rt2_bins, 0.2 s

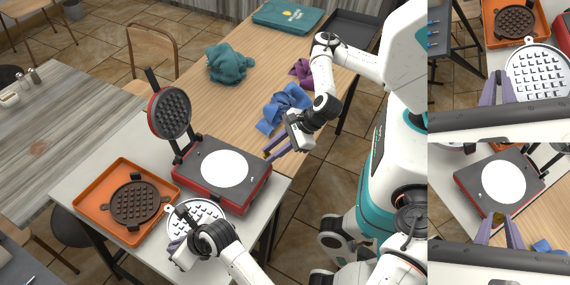R 424 -21 928, 53 13 -84, 52 -83 20, 28. L 577 367 913, 56 -11 -82, -21 -98 -1, 12. Base. Camera 298 689 1770, 27 -61 -74, -93 -37 -4

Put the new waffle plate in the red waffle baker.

0 128 128 128 128 128 128 255 127 112 145 128 128 128 255 128 128 128
